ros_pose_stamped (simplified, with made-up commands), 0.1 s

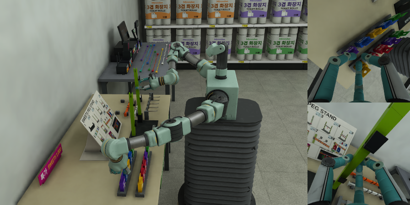R 559 -148 270, 97 11 -22, 10 -99 -2, 10, tips 0 -24 146, 3 6 145, -7 6 144. L 496 558 132, 3 -49 -87, 5 -87 49, 15, tips 0 16 146, 13 -7 146, -13 -8 146. Base. Camera 128 1670 1052, 16 -89 -44, -99 -16 -3
right_pose: {position: {x: 0.5594, y: -0.1483, z: 0.2697}, orientation: {x: -0.781, y: -0.033, z: -0.622, w: 0.041}}
right_gripper: {position: 0.0101}
right_thumb: {thumb_x: 0.0000, thumb_y: -0.0239, thumb_z: 0.1462}
right_index: {index_x: 0.0028, index_y: 0.0056, index_z: 0.1454}
right_middle: {middle_x: -0.0069, middle_y: 0.0057, middle_z: 0.1444}
left_pose: {position: {x: 0.4961, y: 0.5577, z: 0.1319}, orientation: {x: 0.967, y: 0.030, z: 0.008, w: 0.252}}
left_gripper: {position: 0.0148}
left_thumb: {thumb_x: 0.0000, thumb_y: 0.0156, thumb_z: 0.1465}
left_index: {index_x: 0.0133, index_y: -0.0074, index_z: 0.1464}
left_middle: {middle_x: -0.0134, middle_y: -0.0075, middle_z: 0.1464}
base: {forward: 0.0000, left: 0.0000, turn_left: 0.000}

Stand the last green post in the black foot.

right_pose: {position: {x: 0.5499, y: -0.1405, z: 0.2657}, orientation: {x: -0.771, y: -0.044, z: -0.635, w: 0.027}}
right_gripper: {position: 0.0251}
right_thumb: {thumb_x: 0.0000, thumb_y: 0.0060, thumb_z: 0.1292}
right_index: {index_x: -0.0252, index_y: -0.0149, index_z: 0.1156}
right_middle: {middle_x: 0.0224, middle_y: -0.0125, middle_z: 0.1177}
left_pose: {position: {x: 0.4960, y: 0.5578, z: 0.1322}, orientation: {x: 0.967, y: 0.030, z: 0.008, w: 0.252}}
left_gripper: {position: 0.0152}
left_thumb: {thumb_x: 0.0000, thumb_y: 0.0157, thumb_z: 0.1465}
left_index: {index_x: 0.0135, index_y: -0.0077, index_z: 0.1466}
left_middle: {middle_x: -0.0136, middle_y: -0.0078, middle_z: 0.1465}
base: {forward: 0.0000, left: -0.0001, turn_left: 0.000}
